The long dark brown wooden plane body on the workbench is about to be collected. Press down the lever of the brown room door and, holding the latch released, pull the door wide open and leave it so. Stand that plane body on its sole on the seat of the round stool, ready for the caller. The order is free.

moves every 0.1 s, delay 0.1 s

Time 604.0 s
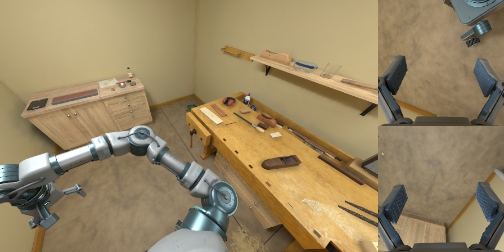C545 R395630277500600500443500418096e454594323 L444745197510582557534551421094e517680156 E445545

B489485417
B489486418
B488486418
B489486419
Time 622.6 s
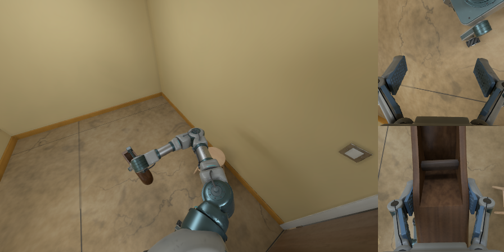C545 R420680346457580542571501571066e508638362 L443745196510582557534551421094e516680153 E445545

B507456426
B506458429
B506460432
B506462435
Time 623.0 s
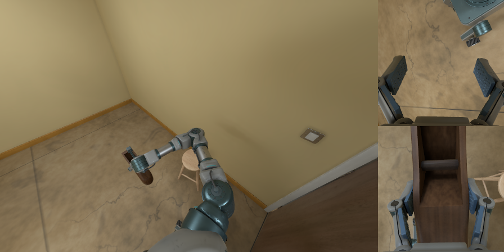C545 R420680346457580542571501571066e512638364 L443745196510582557534551421094e514680154 E445545

B506465439
R500497497 B506467444
B505470449
B505473453
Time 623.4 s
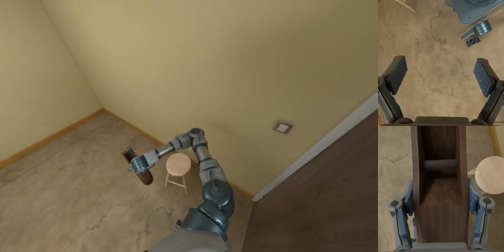C545 R420680346457580542570501571066e512638363 L443745196510582557534551421094e514680154 E445545

B504475458
B504478463
B504481468
B503485474
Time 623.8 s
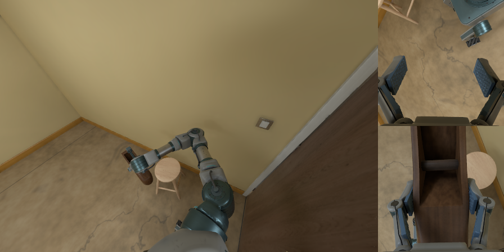C545 R420680346457580542571501571066e509638363 L443745196510582557534551421094e514680153 E445545

B502488480
B502492485
B502495491
hold
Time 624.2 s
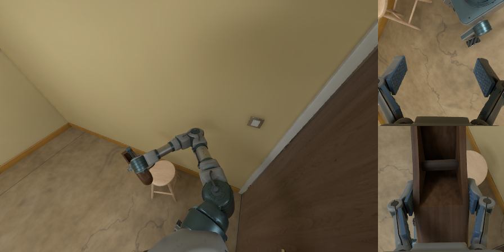C545 R419680346457580542571501571066e510638363 L442745196510582557534551421094e513680153 E445545

hold
hold
hold
hold
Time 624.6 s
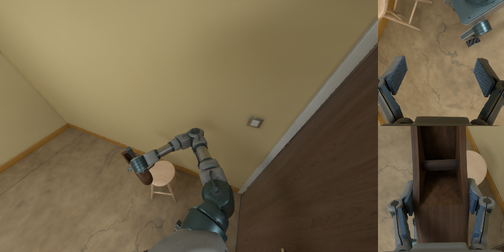C545 R420680346457580542571500571066e511638364 L443745196510582557534551421094e514680154 E445545

hold
hold
R501499498e500506499 L501501499
R501503498e500513498 L500505499e498504493
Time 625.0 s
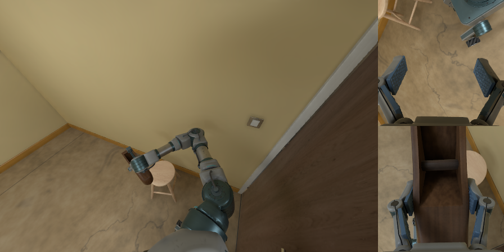C545 R420680347457580542571501571066e512638364 L443745197510582557534551421094e514680155 E445545

R501508498e500519498 L500510499e496508488
R500512498e500524498 L501514498e497512489
R500516498e500527498 L500518498e497516491
R500520499e500529498 L500521499e496518492
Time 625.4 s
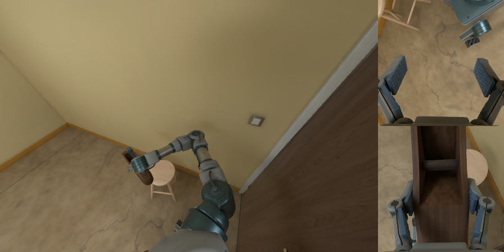C545 R420681346457580542571501571066e513642363 L443746196510582557534551421094e513679150 E445545

R501523499e501530498 L501525499e496519492
R501522498e500529498 L501524499e497519493
R501518498e500527499 L500520499e497519494
R501518498e500526499 L501519498e497518495
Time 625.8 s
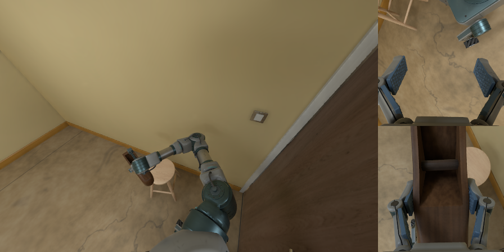C545 R421682345457580542571501571066e514646362 L444747196510582557534551421094e513678146 E445545

R501518499e499525499 L501519498e498518496
R500517499e499525500 L501519499e498518496
R500518498e499525500 L500520499500500500500e497519495
R501520498e499526500 L500521499e497519495
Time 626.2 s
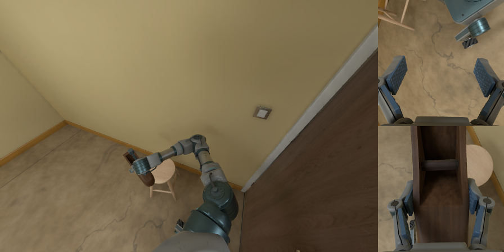C545 R423682344457580542571501571066e515648360 L446747194510582557534551421094e514676143 E445545

R501520498e499527500 L500521499e497519496
R501518499e499526500 L501520499e498518496
R501518499e498525500 L501520499e497518496
R501519498e498526500 L501521499e497518496
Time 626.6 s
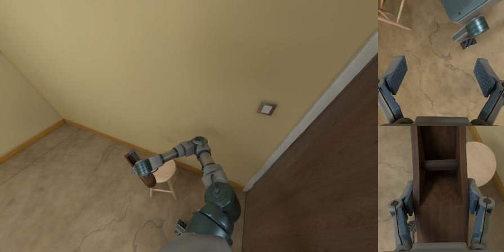C545 R426682343457580542571500571066e517650359 L449747193510582557534551421094e515675140 E445545

R500520498e498527500 L501521499e497518497
R500520499e498527500 L500521499e497518497
R501520499e498527500 L500521499e496518496
R501519498e498526500 L501520499e496517496
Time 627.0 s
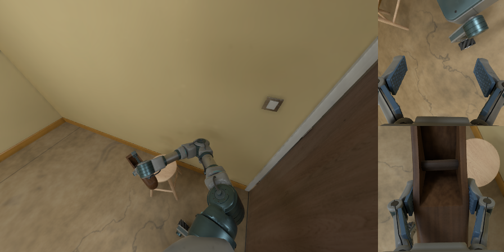C545 R429683341457580542571501571066e520650357 L452747191510582557535551421094e517672136 E445545

R501518498e498525500 L501519499500500500500e496516496
R501517499e498525501 L500519499e496516497
R501517499e497526501 L500520499e496516497
R500518499e497526501 L501519499e496516496
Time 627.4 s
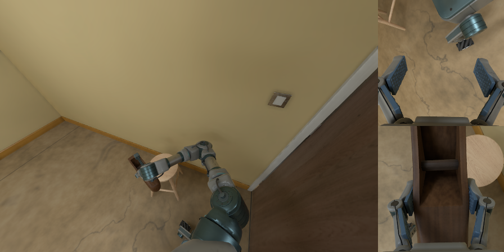C545 R433683338457580542571500571066e524653354 L456747187510582556535550421094e520670132 E445545

R500518499e496527501 L501519499e495515496
R501518499e497528500 L500521499e494516495
R501518498e497528500 L500521500e493515495
R500514499e496526500 L500517500e494513495
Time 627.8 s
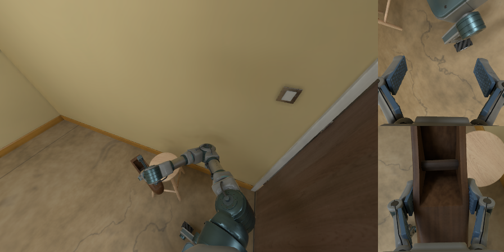C545 R439682333457580542571501571066e529657350 L463746183510582557535550421094e524667125 E445545

R500510499e495524501 L500512499e495510494
R501505499e496518501 L500508499e494507493
R501501499e498511499 L500504500e494503494
R501497499e499504499 L500501500e496500496
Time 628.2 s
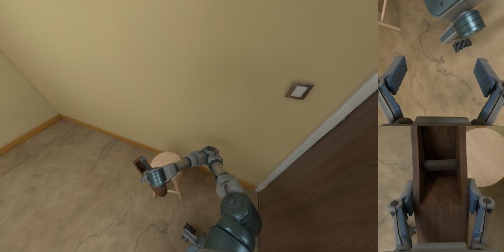C545 R444679330457580542571501571066e533657347 L467744180510582557535550421094e527663120 E445545

hold
hold
hold
R501505506
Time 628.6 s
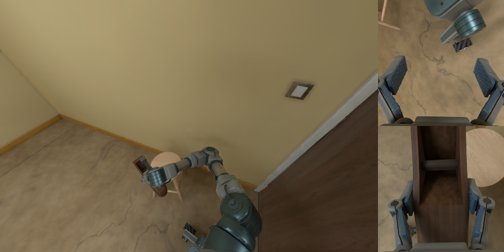C545 R444679330457580542571501571066e532658347 L467744180510582557535551421094e526663119 E445545

R502512514500499500500
R503520523500498500500
R504526530500498500500
R505531534500498500500
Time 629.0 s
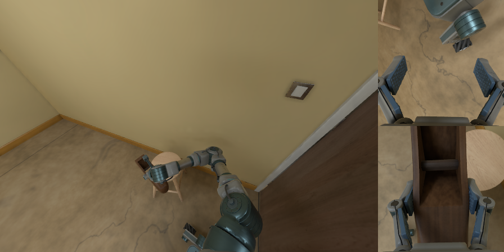C545 R444688340457580541569500572066e541658348 L467744180510582557535550421094e526663119 E445545

R505532537500498501500
R505533538500498501500
R505533538501498500500
R504533537501498500500
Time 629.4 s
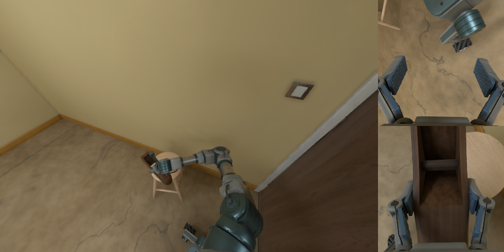C545 R446704357455580540567500575066e549659347 L467744180510582557535550421094e526663119 E445545

R504532538500498500500
R505532538500498500500
R505532538500498500500e499502499
R504533537500497500500e495503499
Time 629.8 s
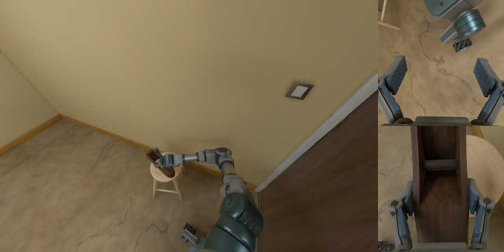C545 R447718371454580538564500577066e551659346 L467744180510582557535550421094e526663118 E445545

R504533537e491506498
R504535533501499500500e487510496
R503537526501499500500e484512494
R502539516e481515491
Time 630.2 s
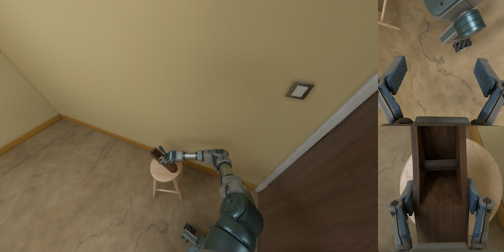C545 R449734387453580537562500579066e548662345 L467744180510582556535550421094e526663118 E445545

R501540507e480518489
R501535501e482517489
R500527498e485513490
R500518498e488509493
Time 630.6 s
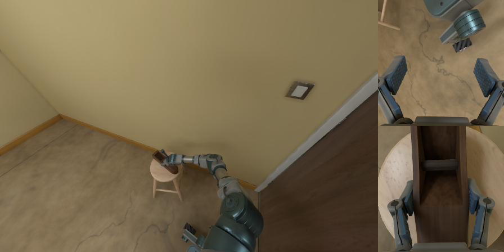C545 R449753390453580537561500579066e539670340 L467744180510582557535550421094e526663118 E445545

R500513498500499500500
R500510498
R500507499
R501503499
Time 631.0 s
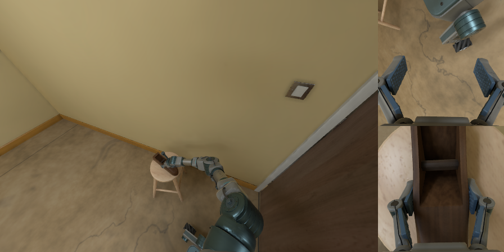C545 R449758390452580536561500580066e536672338 L467744180510582557535550421094e526663118 E445545

hold
hold
R501503498
R501506498
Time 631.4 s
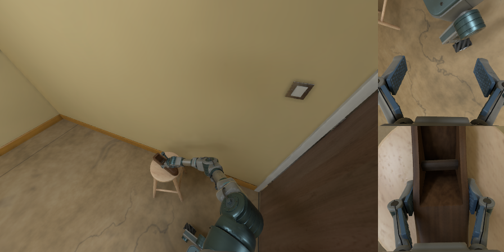C545 R449759391453580537561499580066e534673338 L466744181510582557535551421094e525663119 E445545

R501507498
hold
hold
R501505499499500500530
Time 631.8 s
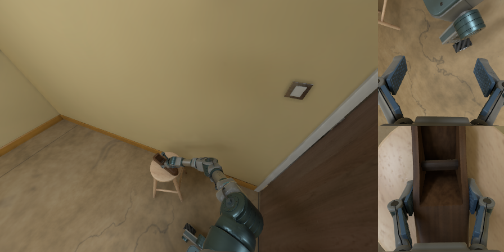C545 R449759392452579537561499580066e534673339 L466744181510582557535551421094e525664120 E445545

R501502499
hold
R501493499
R503489497
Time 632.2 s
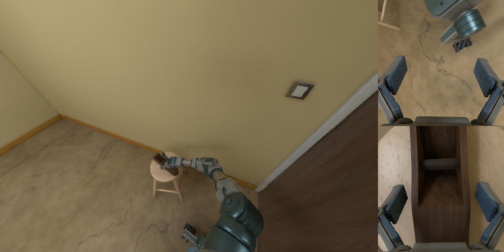C545 R449759390452580537561500580096e535673338 L467744180510582557534550421094e526663119 E445545

R504482496
R506473494
R509466492
R512461490
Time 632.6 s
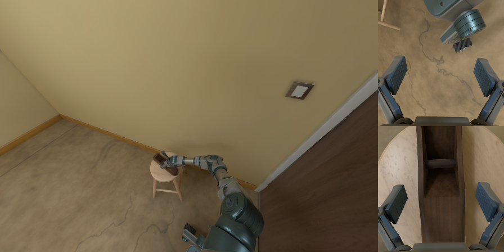C545 R451751389452580537561500579096e541670340 L467744180510582557535550421094e526663119 E445545

R514458488
R515457487e528476511
R515457487
R515462488
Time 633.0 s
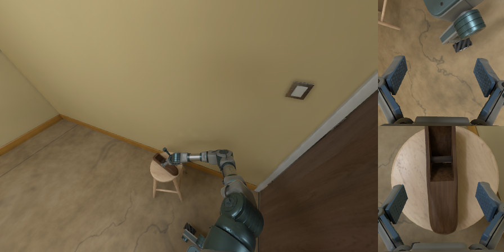C545 R458731384452579537561500579096e557659346 L466744180510582557535550421094e525663119 E445545

R513469489
R509476492
R506483495
R503491497
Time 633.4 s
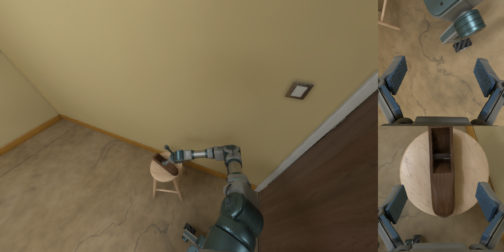C545 R462721381452579537561500579096e562654347 L466744180510582557535550421094e525664119 E445545

hold
hold
R500498499
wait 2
R499498499
hold
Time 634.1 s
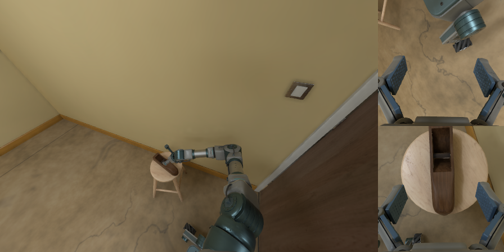C545 R462720380452580537561500579096e564653347 L466744180510582557535550421094e525664119 E445545

R499498499
hold
hold
hold
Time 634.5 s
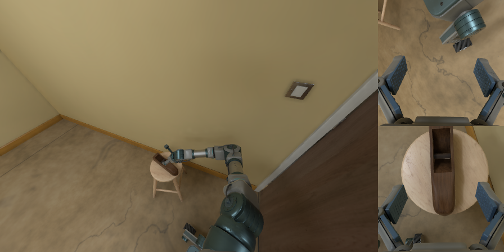C545 R462720380452580537561500579096e563653347 L466744180510582557535550421094e525664119 E445545

hold
hold
hold
hold
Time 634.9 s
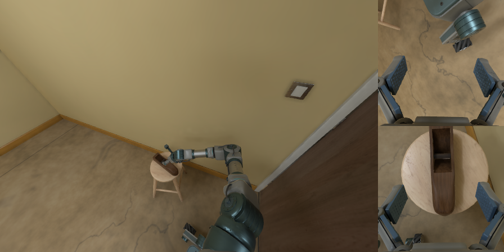C545 R462720380452580537561500579096e563653347 L466744180510582557535550421094e525664119 E445545

hold
hold
hold
hold
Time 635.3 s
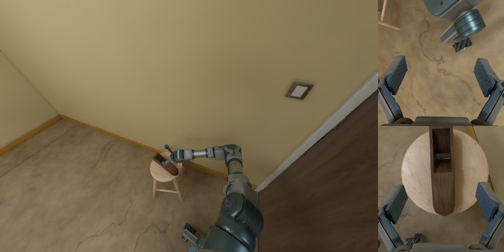C545 R462720380452580537561500579096e563653347 L466744180510582557535550421094e525664119 E445545

done
